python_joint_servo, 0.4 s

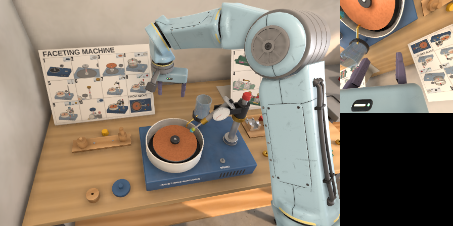R joints 85 32 23 86 -35 77 26, 245 -515 235, 0 0 -100, 96 -29 -1, 63. Torso joints 477. Base. Camera 344 29 690, -16 -69 -71, -98 19 4
arm.servo_j([1.481, 0.566, 0.398, 1.495, -0.611, 1.337, 0.449])
arm.gripper.move(0.063)
torso.move(0.477)
base.move(0.000, 0.000, 0.000)

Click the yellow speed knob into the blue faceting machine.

arm.servo_j([1.273, 0.730, 0.381, 1.226, -0.691, 1.467, 0.416])
arm.gripper.move(0.037)
